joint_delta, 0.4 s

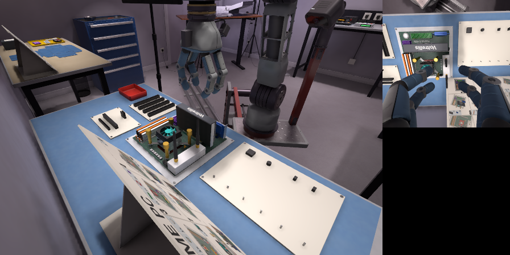R joints 38 9 83 1 89 -87, 703 -291 240, 1 0 -100, 65 76 1, 49, tips 19 -33 147, 18 32 147, -18 32 146, -18 -32 146. Torso joints 191. Base. Camera 1157 -263 439, -81 -9 -59, -11 99 -1

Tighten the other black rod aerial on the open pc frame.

R497460498500544503521t500490500i500511500m500511500r500489500 B500500500
